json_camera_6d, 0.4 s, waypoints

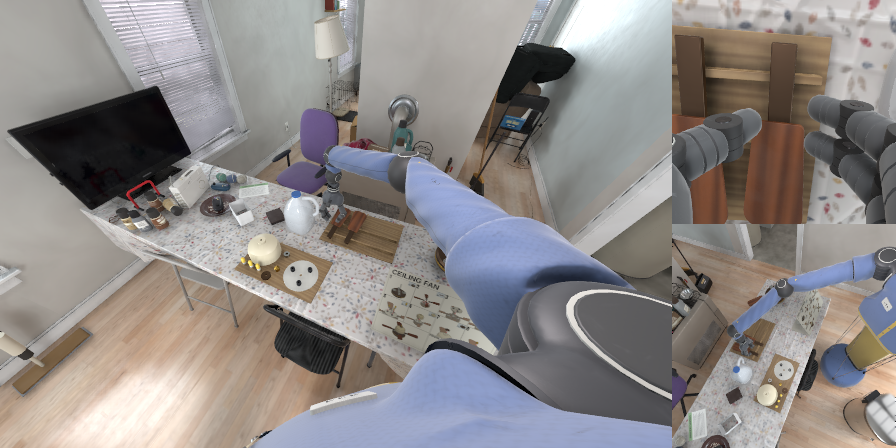R -17 -34 1238, -2 74 67, -92 -28 27, 34, tips 0 -29 176, 15 27 178, -15 27 178. Base. Head -23 46. Camera 1741, 0 -69 -72
{"arm": {"position": [-0.017, -0.034, 1.238], "rotation": [-0.388, 0.615, -0.686, -0.921, -0.279, 0.272], "gripper": 0.034, "thumb": [0.000, -0.029, 0.176], "index": [0.015, 0.027, 0.178], "middle": [-0.015, 0.027, 0.178]}, "base": [0.000, 0.000, 0.000], "head": [-0.399, 0.799]}

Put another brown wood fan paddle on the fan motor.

{"arm": {"position": [-0.014, 0.005, 1.277], "rotation": [-0.389, 0.616, -0.685, -0.921, -0.279, 0.272], "gripper": 0.034, "thumb": [0.000, -0.029, 0.176], "index": [0.015, 0.027, 0.179], "middle": [-0.015, 0.027, 0.178]}, "base": [0.000, 0.000, 0.000], "head": [-0.397, 0.799]}
